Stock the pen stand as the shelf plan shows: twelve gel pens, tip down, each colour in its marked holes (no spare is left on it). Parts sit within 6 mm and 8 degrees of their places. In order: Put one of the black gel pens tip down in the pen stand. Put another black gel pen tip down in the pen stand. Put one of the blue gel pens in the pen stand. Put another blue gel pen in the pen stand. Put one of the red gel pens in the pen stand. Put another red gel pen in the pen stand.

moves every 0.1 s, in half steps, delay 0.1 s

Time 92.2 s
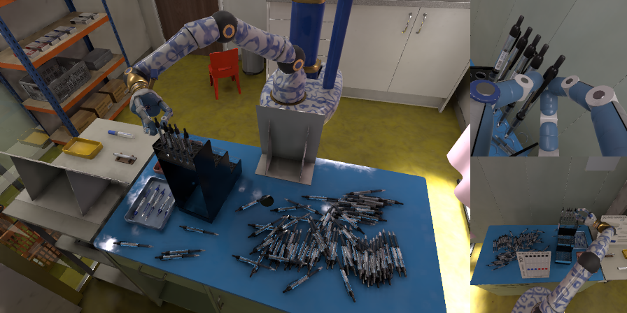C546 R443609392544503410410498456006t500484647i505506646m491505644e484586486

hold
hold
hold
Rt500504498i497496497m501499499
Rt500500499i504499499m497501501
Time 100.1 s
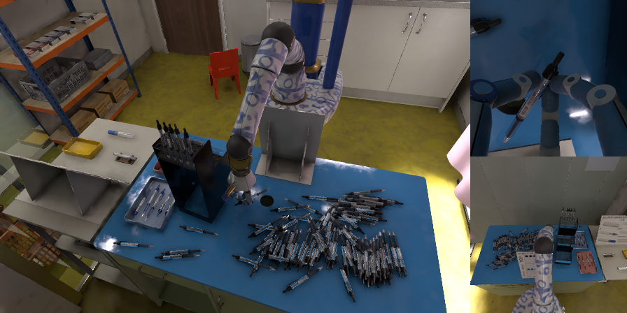C546 R495697395500600500454500589008t500482647i507506647m494506646e525584452

hold
R503472500e497486514
R504440499499498499500e501468527
R509408497494496497500
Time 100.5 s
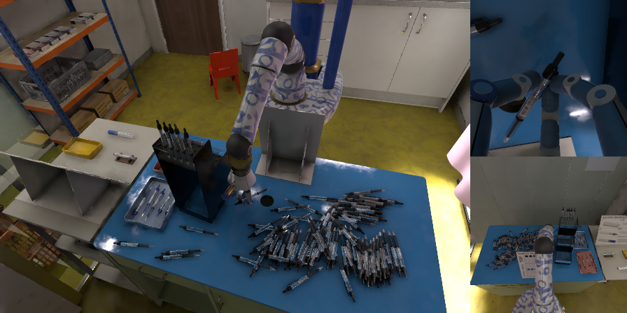C546 R496693394500600500454500589008t500482647i507506647m494506646e525581455

R514390495490494496500
R514378495487490493500
R513376496483486491500
R510376496480480491500
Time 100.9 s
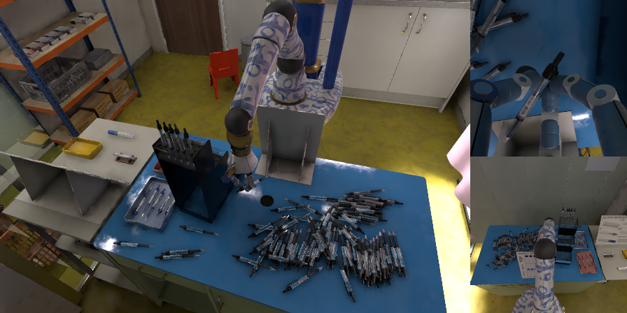C546 R498669393504600492449509586008t500483647i507506647m494506646e527569467

R507378496479476490500
R503380494476472489500
R499380496471468489500
R494382497465464489500
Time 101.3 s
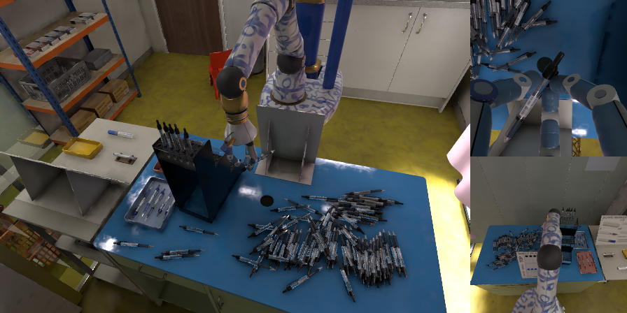C546 R500643391513596476436527572008t500483647i507506647m494506646e527561479

R490386498462462492500
R482392498458460493500
R475396499455458496500
R465404503452460499500
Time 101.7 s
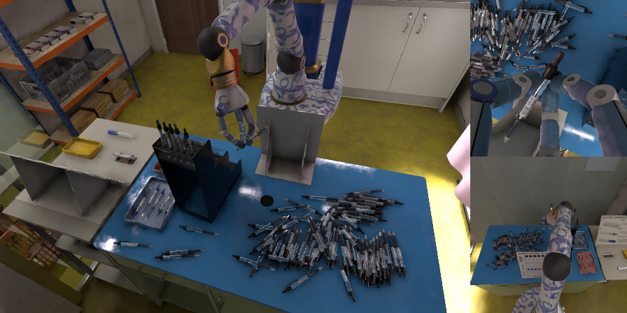C546 R498619391528585456421547541008t500483647i507506647m494506646e524558488

R456414506448462500500
R447426509446466501500
R439438511445470503500
R430452514442474506500
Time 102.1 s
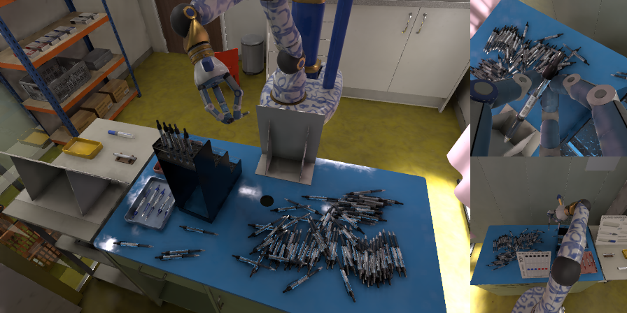C546 R489600391541565436415553499008t500483647i507506647m494506646e517559492

R423464518439480508500
R419476519440484510500
R413486522440488513500
R406498523440494515500
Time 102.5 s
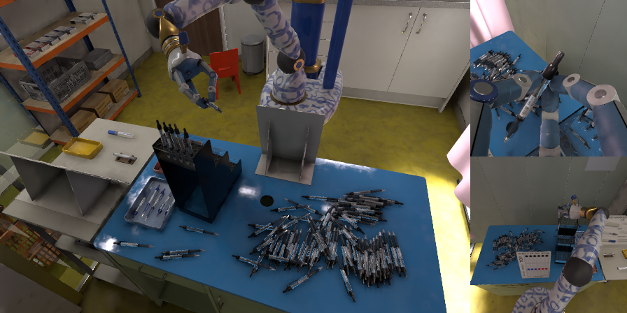C546 R473592395548537421414539466008t500483647i507506647m494506646e505564496

R403506526442498517500e423546521
R402514524444500517500
R405520522453502514500
R426524512466504510500
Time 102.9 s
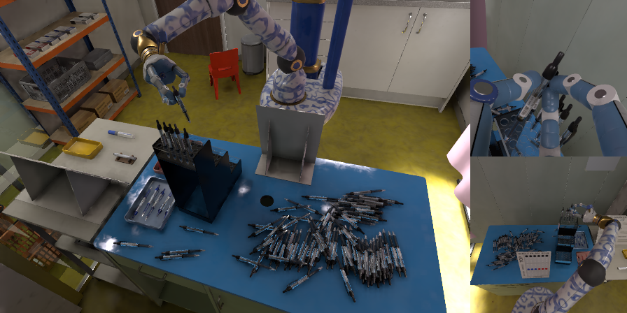C546 R453592400547508412412512454008t500483647i507506647m494506646e490575499

R452524504477504508500
R477516499
hold
R500500500499502499500
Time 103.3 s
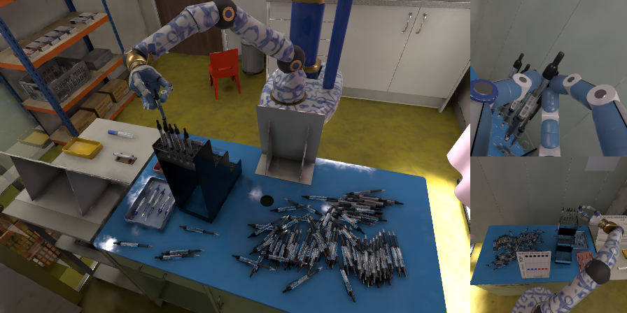C546 R444595401545498411411501455008t500483647i507506647m494506646e484580499

hold
hold
R488504484
R477506470
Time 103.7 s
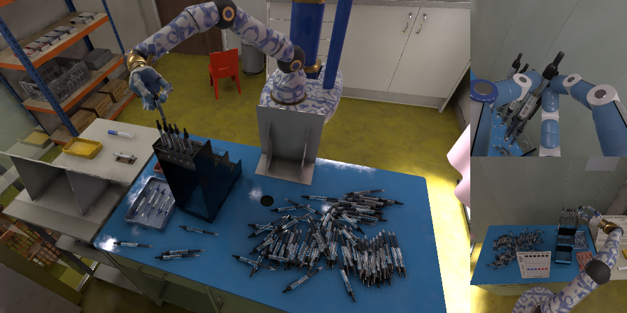C546 R444595401544497410410502455008t500483647i507506647m494506646e484581498

R474510464501500501500
R479510473
R488508484
R493510493
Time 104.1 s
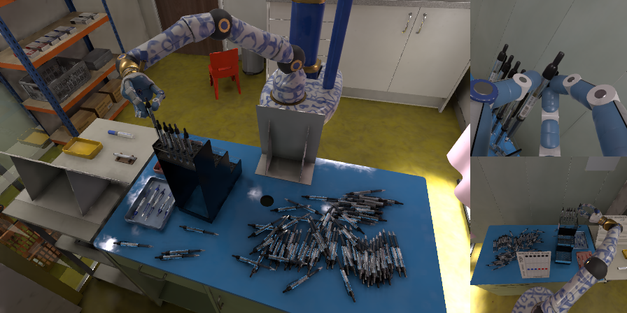C546 R439597394545499411411501455008t500483647i507506647m494506646e480589493

R497514497
R499516499
R499522501
R499526501
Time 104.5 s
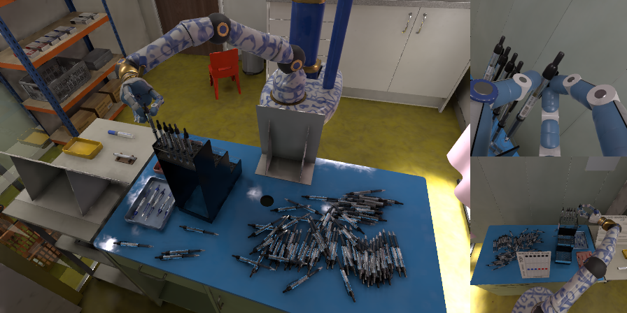C546 R438601393545498410410501455008t500483647i507506647m494506646e479590493

R499530501
R500532500
R500528500
R499522501
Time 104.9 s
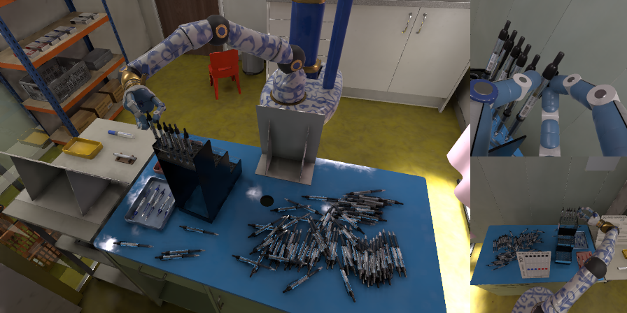C546 R438607394544498410410501456008t500483647i507506647m494506646e478592493

R499514501
R500508500
hold
hold
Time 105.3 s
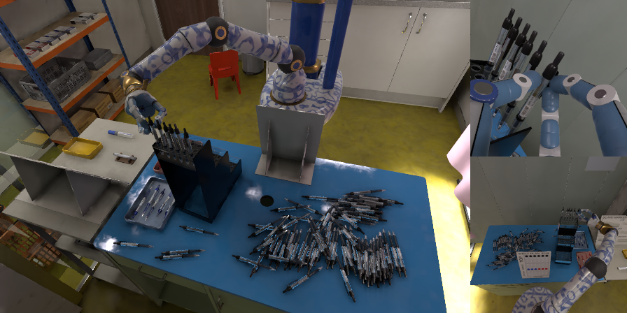C546 R438610394544498410410501456008t500483647i507506647m494506646e477592493

R500500500
hold
Ri493494496
Rt500504498i497496497m501497498
Rt500499499i505501499m494502500
Rt500496500i511504500m489504501
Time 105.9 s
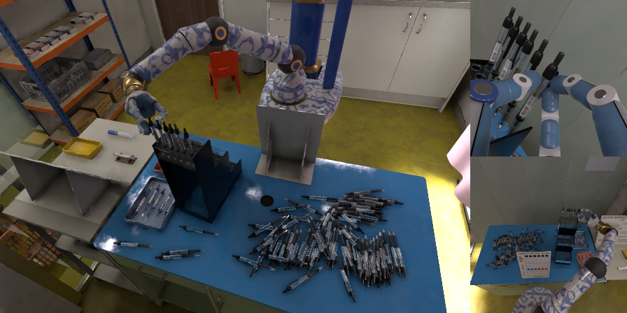C546 R438610394544498410410501455009t500482647i507507646m493506646e477592493

Rt500496500i512504500m488505501
Ri511504501
Ri505502500
Ri501501500
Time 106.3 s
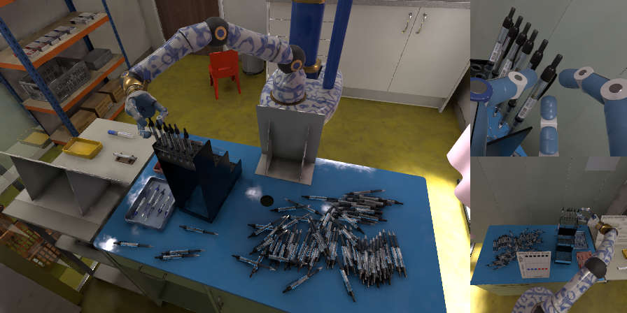C546 R438610394544498410410501455027t500478647i519511647m482511647e477592493

R500498503
R496492510
R491486520
R488480525
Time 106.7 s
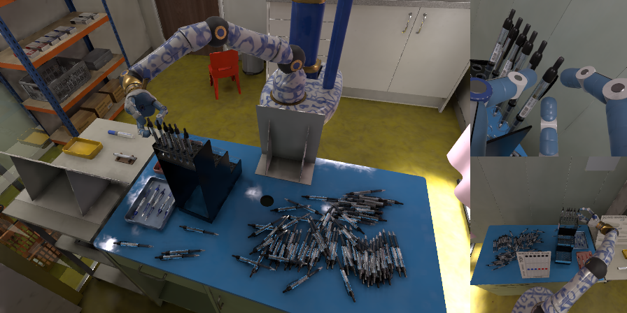C546 R437609396544498410410501456028t500478647i519511646m481511647e477592494

R487476529
R484474532
R485476531
R491488517
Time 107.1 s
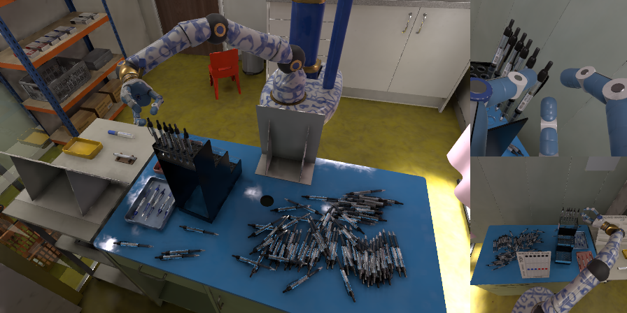C546 R434604402544498410410501456028t500478647i519511646m481511647e477591497

hold
R500502497
hold
hold
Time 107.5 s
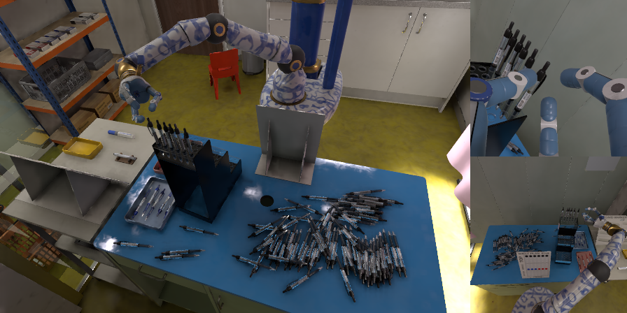C546 R434603402544498410410501455028t500478647i519511646m481511647e477591497

hold
B500498500
B501493500
B501486500
B502479500
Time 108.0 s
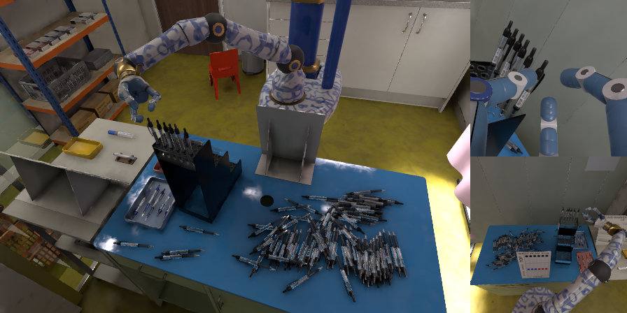C546 R431603403544498410410501456028t500478647i519511646m481511647e474591498

B503472500
B503466500
B504459500
B505454500
